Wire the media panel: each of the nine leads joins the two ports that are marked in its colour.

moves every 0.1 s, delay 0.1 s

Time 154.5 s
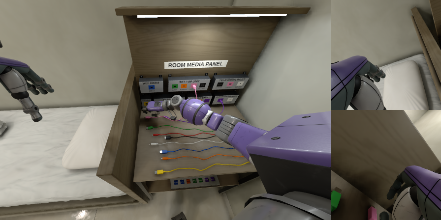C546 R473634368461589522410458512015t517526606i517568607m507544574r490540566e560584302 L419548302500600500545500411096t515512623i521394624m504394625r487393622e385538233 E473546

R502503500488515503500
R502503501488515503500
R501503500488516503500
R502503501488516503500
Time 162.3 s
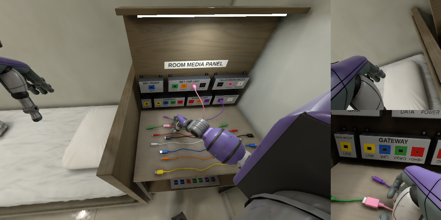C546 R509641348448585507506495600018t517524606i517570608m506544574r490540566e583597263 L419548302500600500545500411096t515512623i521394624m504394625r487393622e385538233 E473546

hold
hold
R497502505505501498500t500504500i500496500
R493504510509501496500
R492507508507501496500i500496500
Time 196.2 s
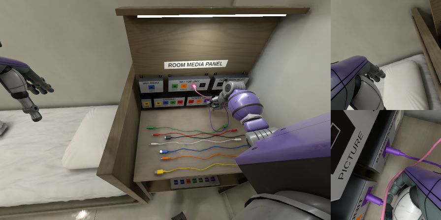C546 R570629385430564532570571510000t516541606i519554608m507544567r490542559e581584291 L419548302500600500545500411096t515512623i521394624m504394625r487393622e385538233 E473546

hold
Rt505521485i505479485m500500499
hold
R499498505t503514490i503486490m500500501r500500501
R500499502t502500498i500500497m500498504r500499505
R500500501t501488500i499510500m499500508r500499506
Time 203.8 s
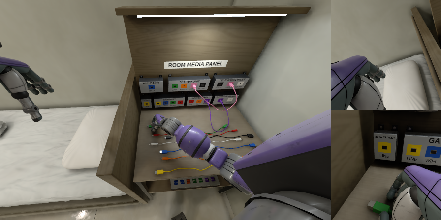C546 R478644353447585504500495600015t518526606i517568608m506543574r490541566e560603275 L419548302500600500545500411096t515512623i521394624m504394625r487393622e385538233 E473546

hold
R500503498
R500502499
Rt499498501
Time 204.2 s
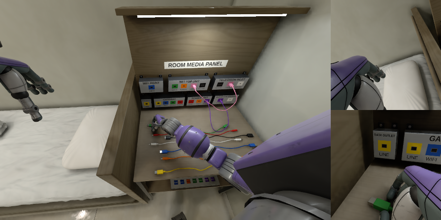C546 R478646353447585505500495600013t518527605i517568608m506543574r490541566e560603275 L419548302500600500545500411096t515512623i521394624m504394625r487393622e385538233 E473546

Rt499501501i500497500
Rt499503501i500495500
Ri500495500
Rt500503501i501495500
Ri501495500
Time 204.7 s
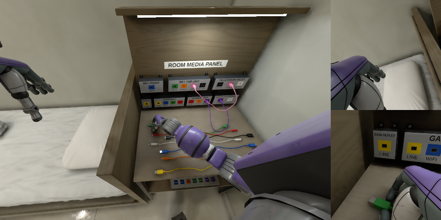C546 R478646353447585504500495600009t518530606i518563608m506543574r490541566e560603275 L419548302500600500545500411096t515512623i521394624m504394625r487393622e385538233 E473546

Rt499502501i500495500
Rt499503500i500495500
Rt499499500i500499499
Rt499505497i501494496m500500498r500500499
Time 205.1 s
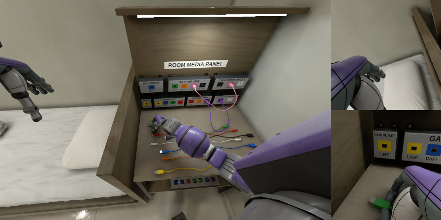C546 R478646353447585504500495600005t518531607i518559609m506543574r490541566e560603275 L419548302500600500545500411096t515512623i521394624m504394625r487393622e385538233 E473546

Rt500510495i502489493m500500497r500500497
Rt501515493i503486492m500500497
Rt501513494m500500497r500500497
Rt501515493i503484491m500500497r500500497
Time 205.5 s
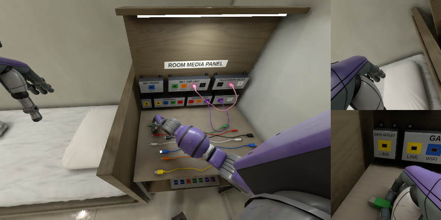C546 R478646353447585504500495600004t519532606i518559608m506543571r490541563e560603275 L419548302500600500545500411096t515512623i521394624m504394625r487393622e385538233 E473546

Rm500500497
Rm500500497r500500497
hold
R501500500t501518490i502482488m500500497r500501497
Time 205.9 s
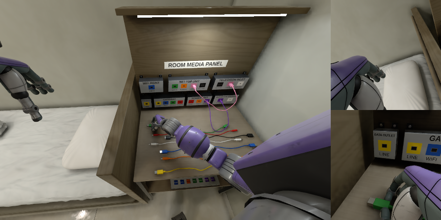C546 R478646353447585505500495600004t519533606i520559608m506543568r490541560e560603275 L419548302500600500545500411096t515512623i521394624m504394625r487393622e385538233 E473546

R502493502t503526483i505475480m500500497
R506484504500501500500t503527481i505473478r500501498
R512479508500505500500t503525484i505475481m500501498r500501498e508496503
R518481510500510500500t502521487i505478485m500501497r500501498e506499499
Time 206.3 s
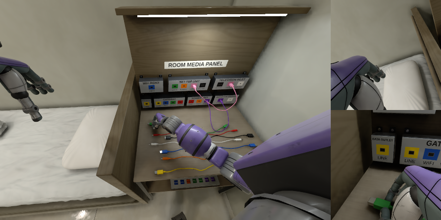C546 R481641354447585506503495600004t518533607i518559609m506544564r490542557e562602275 L419548302500600500545500411096t515512623i521394624m504394625r487393622e385538233 E473546

R520486512500515500500t502517490i504481488r500501498
R519492511500518499500t501515491i503483489m500501498r500501499
R516495510500519499500i504483489
R515498508500520499500t502518489i504480487m500501500
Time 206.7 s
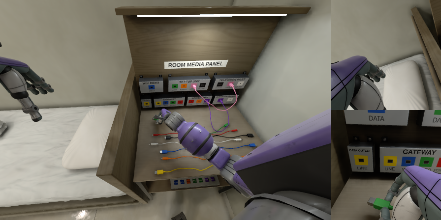C546 R488636359450585516523495597004t518533607i519559609m506545562r490543555e560603273 L419548302500600500545500411096t515512623i521394624m504394625r487393622e385538233 E473546

R514499507501520499500t502521487i504478484m500500501
R513499507501520499500t502518489i504480487
R512500507500519499500t502516491i504483489e480503496
R510499507500519499500t502518489i504480486e484500502
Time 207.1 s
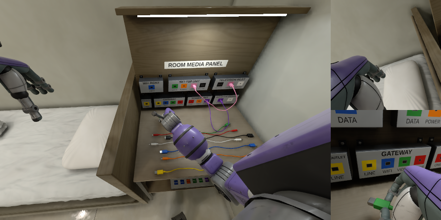C546 R494636362457585530548494587004t518533607i519559609m506545562r490543555e552606269 L419548302500600500545500411096t515512623i521394624m504394625r487393622e385538233 E473546

R510499507500520499500t501514492i503484490e488498508
R510499507500520500500e489497511
R510497507500519500500e491496513
R509495506500519499500r500500501e490495515
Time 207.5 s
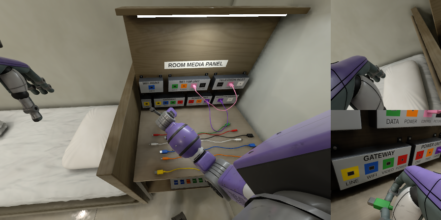C546 R498635365467585540570494571004t518533607i518559609m506545562r490543555e547606271 L419548302500600500545500411096t515512623i521394624m504394625r487393622e385538233 E473546

R510494506500520499500e490494516
R511495505500519499500e491494516
R513495506500519500500e492493517
R514495506500520500500e492491519
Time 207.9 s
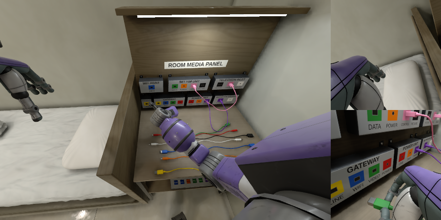C546 R504633368481585549589494546004t518533607i518559609m506545562r490543556e542603279 L419548302500600500545500411096t515512623i521394624m504394625r487393622e385538233 E473546

R514494508500519500500e491490520
R515494510500519499500e487489519
R516495514500519500500
R514495518500519500500
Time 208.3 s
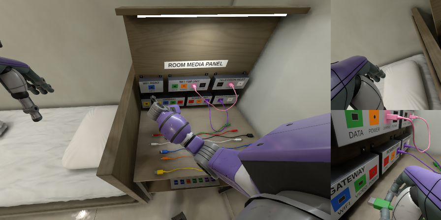C546 R510631372494585552597493523004t518533607i518559609m506545562r490543556e539600284 L419548302500600500545500411096t515512623i521394624m504394625r487393622e385538233 E473546

R509498518499512500500
R505498516t502516492i504483489
R502500510t501514493i503484490
R501500504
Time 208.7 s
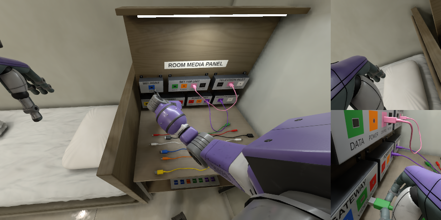C546 R514630379501586552599493509004t518533607i518559609m506545562r490543556e533595292 L419548302500600500545500411096t515512623i521394624m504394625r487393622e385538233 E473546

hold
hold
R499499501501497500500
R499498502502495500500
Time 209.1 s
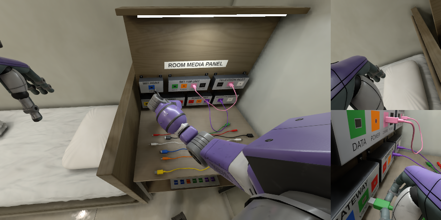C546 R514630379501585552599493510004t518533607i518559609m506545562r490543556e533595292 L419548302500600500545500411096t515512623i521394624m504394625r487393622e385538233 E473546

R499498503502496500500
hold
R499500502
R500500501
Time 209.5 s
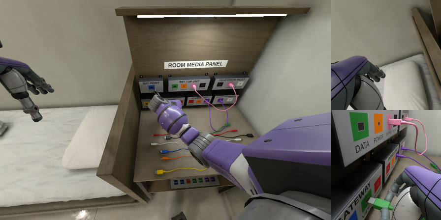C546 R513629380498584554599493514004t518533607i518559609m506545562r490543556e534595291 L419548302500600500545500411096t515512623i521394624m504394625r487393622e385538233 E473546

hold
hold
R500501500499501501500
R500501501
R500500502499501501500
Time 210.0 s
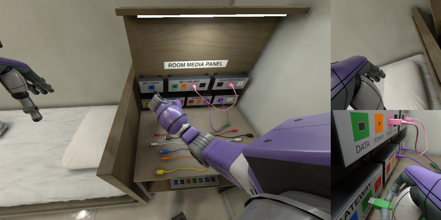C546 R513629380498585553599494514004t518533607i518559609m506545562r490543556e534595291 L419548302500600500545500411096t515512623i521394624m504394625r487393622e385538233 E473546

R500500504
R500500505
R500500504
R500500503
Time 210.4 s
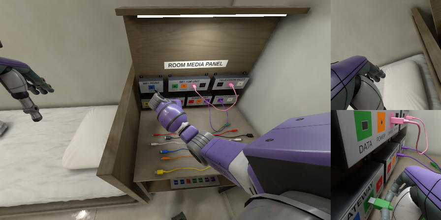C546 R513630382498585552599495513004t518533607i518559609m506545562r490543556e533594293 L419548302500600500545500411096t515512623i521394624m504394625r487393622e385538233 E473546

Rt503517490i504482488
Rt503520488i504479485
Rt503523486i505477483
R500500501t503525483i506475480
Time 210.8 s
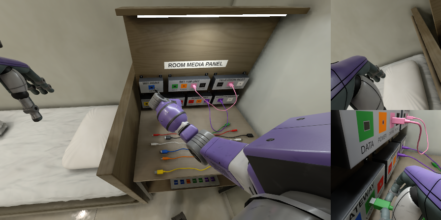C546 R513630382498585553599495513004t518533607i518559609m506545562r490543556e533594293 L419548302500600500545500411096t515512623i521394624m504394625r487393622e385538233 E473546

Rt504528481i507473478
Rt504529479i507472476
hold
hold
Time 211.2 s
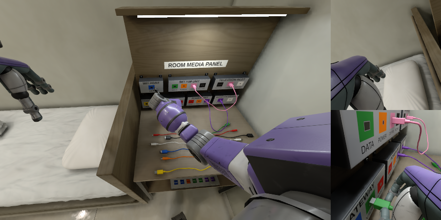C546 R513629382498585553599495513004t519533607i518559609m506545562r490543556e533594293 L419548302500600500545500411096t515512623i521394624m504394625r487393622e385538233 E473546

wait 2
R501500502
R501500503
R500500505
R500500506
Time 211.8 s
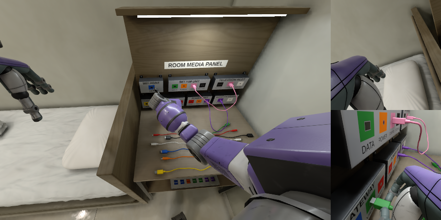C546 R513629383498585553599495513004t519533607i518559609m506545562r490543556e533594293 L419548302500600500545500411096t515512623i521394624m504394625r487393622e385538233 E473546

R500500505
R499500506
R499500507
R499499507
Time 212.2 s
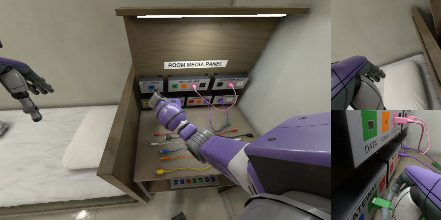C546 R513630384498585552599494513004t519533607i518559609m506545562r490543556e532593294 L419548302500600500545500411096t515512623i521394624m504394625r487393622e385538233 E473546

hold
hold
hold
R500500504
R500501505
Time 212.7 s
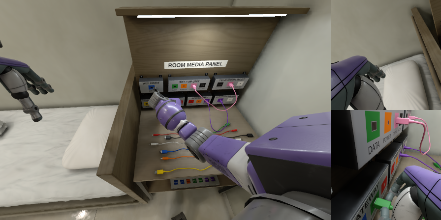C546 R513630385498585552599495513004t519533607i518559609m506545562r490543556e531592295 L419548302500600500545500411096t515512623i521394624m504394625r487393622e385538233 E473546

hold
R500500505
hold
hold
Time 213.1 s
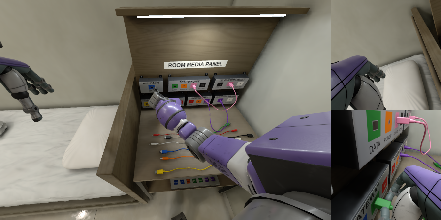C546 R513630385498585552599495513004t519534607i518560609m506545562r490543556e531592295 L419548302500600500545500411096t515512623i521394624m504394625r487393622e385538233 E473546

R500500503
R500500501
R500500499
R500501498
Rt503526481i507472477
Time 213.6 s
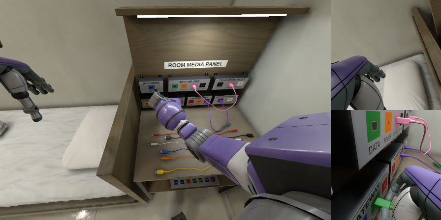C546 R513630385498585553599495513004t519534607i518560609m506545562r490543556e532592294 L419548302500600500545500411096t515512623i521394624m504394625r487393622e385538233 E473546

hold
hold
Rt501523485i506476481r500500499
Rt500521486i505477483
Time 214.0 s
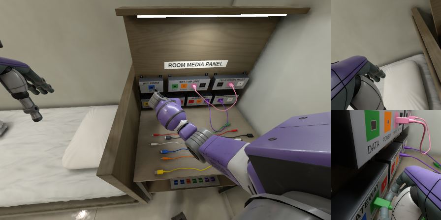C546 R513630384498585553599495513004t520533607i518559609m506545562r490543556e532593294 L419548302500600500545500411096t515512623i521394624m504394625r487393622e385538233 E473546

Rt500517490i504481487m500501499
Rt500511494i503486492m500500499
Rt500504498i501495498
Rt500499500i500501500m500499501
Rt500499500m500500501
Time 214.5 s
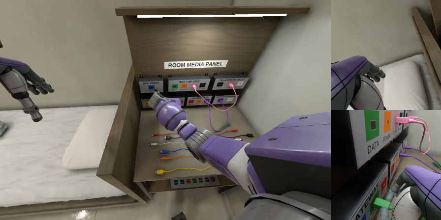C546 R513630384498585553599495513005t520533607i518559609m506545561r490543555e532593294 L419548302500600500545500411096t515512623i521394624m504394625r487393622e385538233 E473546

Rt500498500i499502500
Rt500498500i499502500
Rt499495500i499506500m500499502r500499502
Rt499497500i500504499m500499505r500498506
Rt498499500m500499506r500497507
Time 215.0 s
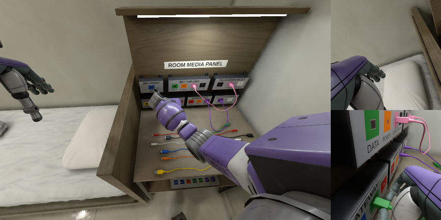C546 R513630384498585552599495513010t520529607i518563609m506545563r490543555e532593294 L419548302500600500545500411096t515512623i521394624m504394625r487393622e385538233 E473546

Rt498502499i500500499m500500506r500498507
Rm500500506r500499505
Rm500500505r500500504
hold
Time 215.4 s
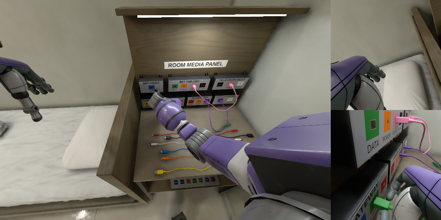C546 R513630384498585553599495513011t518529606i517565608m506544570r490540564e532593294 L419548302500600500545500411096t515512623i521394624m504394625r487393622e385538233 E473546

Rm500500502
hold
hold
R500491494
R501483488499498499500
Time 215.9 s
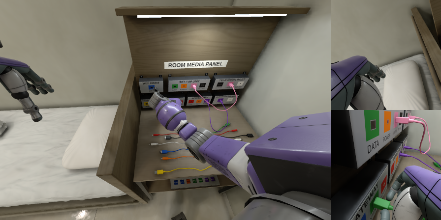C546 R513629383498585553599495513010t518530606i517565608m506544574r490540566e532593294 L419548302500600500545500411096t515512623i521394624m504394625r487393622e385538232 E473546

R505478479496492499500
R510480473492487498500e532512488
R518486475491484496500
R524493482491483495500
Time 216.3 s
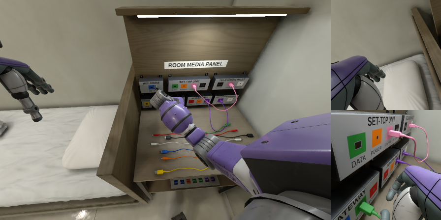C546 R516621374493589545596493528010t518530606i517565608m506544574r490540566e543597289 L419548302500600500545500411096t515512623i521394624m504394625r487393622e385538233 E473546

R526501488490483494500
R523506491490484493500
R520509492490484491500
R518509492491485490500
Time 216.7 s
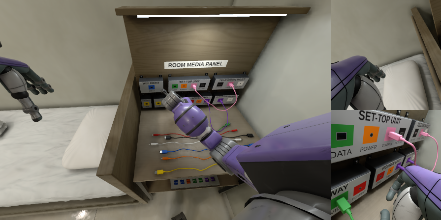C546 R526623369493595530585490551010t518530606i517565608m506544574r490540566e557598286 L419548302500600500545500411096t515512623i521394624m504394625r487393622e385538233 E473546

R517509492491486489500
R516509493490487489500
R514509493490487488500
R514508493490488488500
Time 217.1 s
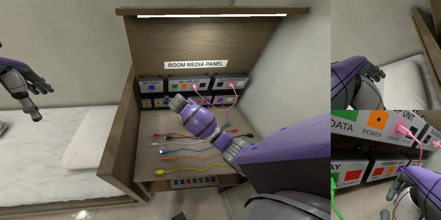C546 R533627365504598517572485568010t518530606i517565608m506544574r490540566e565596286 L419548302500600500545500411096t515512623i521394624m504394625r487393622e385538233 E473546

R513508493491488488500e516492503
R513508493490489487500e515492504
R514509492490489487500
R513509492490490487500
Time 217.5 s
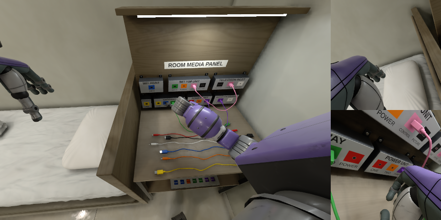C546 R539630362520598505557484581010t518530606i517565608m506544574r490540566e570593287 L419548302500600500545500411096t515512623i521394624m504394625r487393622e385538233 E473546

R513509491490489486500
R513509491490490486500
R515509489490490486500
R515509488491490487500
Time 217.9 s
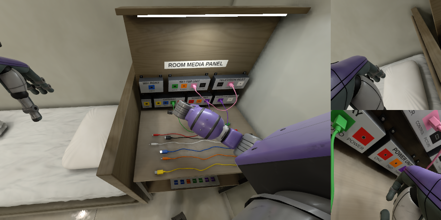C546 R545633358537593497543486589010t518530606i517565608m506544574r490540566e573591287 L419548302500600500545500411096t515512623i521394624m504394625r487393622e385538233 E473546

R514508484491489487500
R512506481491489486500
R505500477491489486500
R497497476492491487500
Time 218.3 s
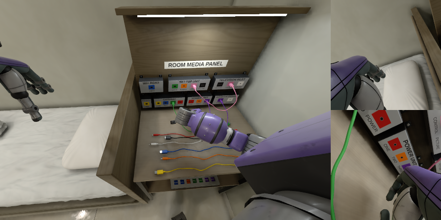C546 R551635351555583493526491596010t518530606i517565608m506544574r490540566e578590286 L419548302500600500545500411096t515512623i521394624m504394625r487393622e385538233 E473546

R493501482495494491500
R494508490
R496508497
hold
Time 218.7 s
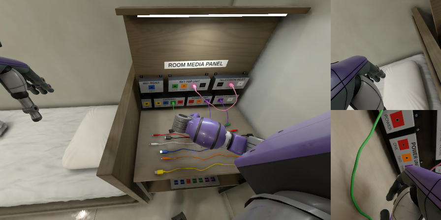C546 R549637344564576493518494598010t518530606i517565608m506544574r490540566e578591285 L419548302500600500545500411096t515512623i521394624m504394625r487393622e385538233 E473546

hold
hold
R498504496
R496509493t500503499i500497498m500500499r500500499
R494514490t500499500i500499499m500500501r500500501
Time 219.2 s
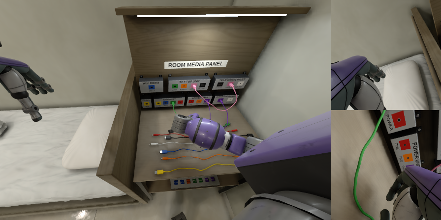C546 R548638344564577493518494598010t518530606i517565608m506544574r490540566e577592284 L419548302500600500545500411096t515512623i521394624m504394625r487393622e385538233 E473546

R493515491t500503499i500496499m500500499r500500499e495504497
R495516493t501505498i501494498m500500497r500500497
R498513497t501508497i501492497r500500497
R500508499t500498501i500502501m500500502r500500501
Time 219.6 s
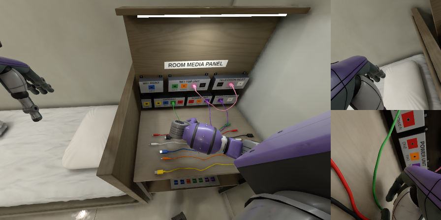C546 R546643341564577493518494598005t518532605i518561607m506544573r490540565e575593283 L419548302500600500545500411096t515512623i521394624m504394625r487393622e385538233 E473546

R500503500m500500502r500500503
Rt499494503m500500502
Rt500494503m500500501
Rt500499502i500498501
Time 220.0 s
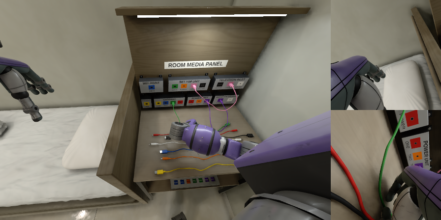C546 R546645341564577493518494598005t517533605i518563607m506544573r490540566e575594283 L419548302500600500545500411096t515512623i521394624m504394625r487393622e385538233 E473546

Rt501502501i500496500
R501502499t501503501i500495500
Rt501504500i500495500
Ri501495500
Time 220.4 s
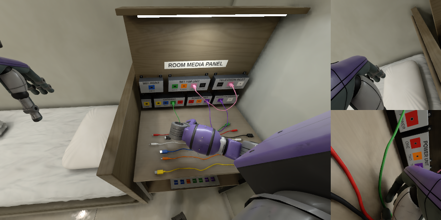C546 R546645341564577493518494598003t517534606i518559608m506543574r490540566e575593283 L419548302500600500545500411096t515512623i521394624m504394625r487393622e385538233 E473546

Ri501495500
Rt501502500
R500503499499499500500i500495500
Rt500502500
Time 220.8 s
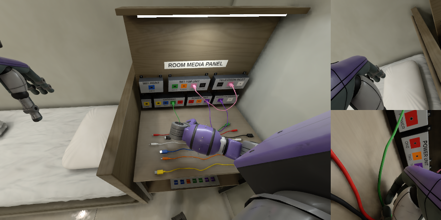C546 R546645341564577493518494598000t517537606i519556607m506543574r490540566e575593283 L419548302500600500545500411096t515512623i521394624m504394625r487393622e385538233 E473546

Rt500503500i500496500
Rt500503501i500496500
Rt500503501
Rt500504501i500496500
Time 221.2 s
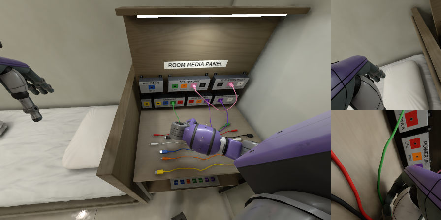C546 R546645341564577493518494598000t517539606i519554608m507543574r490540566e575593283 L419548302500600500545500411096t515512623i521394624m504394625r487393622e385538233 E473546

Ri501496499
Rt501505500i501495499
hold
Rt501506496i501493496r500500499
Rt503518487i504482487m500500497r500500497
Rt506527476i507474477
Rt506529473i507472474m500500497r500500497
Rm500500497r500500497
Rm500500497
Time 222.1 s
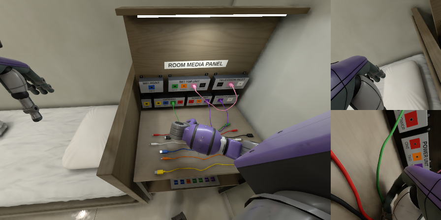C546 R546645341564577493518494598000t517543607i519554608m507544571r490540563e575593283 L419548302500600500545500411096t515512623i521394624m504394625r487393622e385538233 E473546

Rm500500497r500500497
Rm500500497r500501497
Rm500500497
R500503499m500500497r500501497
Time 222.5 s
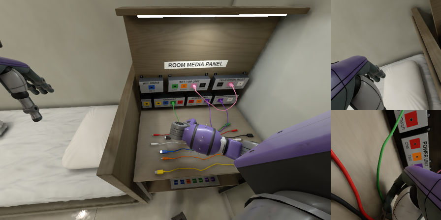C546 R546645341564577493517494598000t517543607i519554608m507544567r490541559e575593283 L419548302500600500545500411096t515512623i521394624m504394625r487393622e385538233 E473546

R494499500m500500497
R487495501r500501498
R476494504i508471473m500501498
R468496506t506526477i507474477r500501499
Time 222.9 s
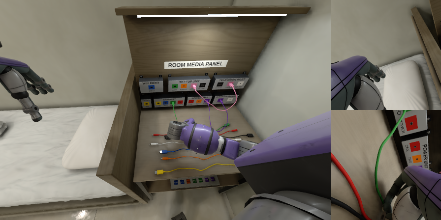C546 R542643341564577493517495598000t517543607i519554609m507544564r490542556e573594284 L419548302500600500545500411096t515512623i521394624m504394625r487393622e385538233 E473546

R463499507t505523481i506476481m500501498r500501498
R463499507t504519485i505480485m500501497
R464500507t503516488i504483488m500501498r500501499
R464500506t503516488m500501500
